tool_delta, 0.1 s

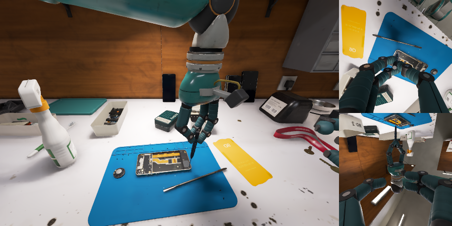R 220 115 142, -87 0 49, -49 1 -87, 33, tips 0 -26 130, 12 25 131, -12 24 131. L 59 185 231, 0 100 0, -85 0 -52, 0, tips 0 9 145, 12 -7 147, -12 4 143. Base. Head -1 29. Camera 1047, 0 48 88, 100 0 0

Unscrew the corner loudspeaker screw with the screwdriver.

R500500500500500500501t500500500i500500500m500500500 L497501502500500471500t500488494i500518491m500502499 B500500500 E500499
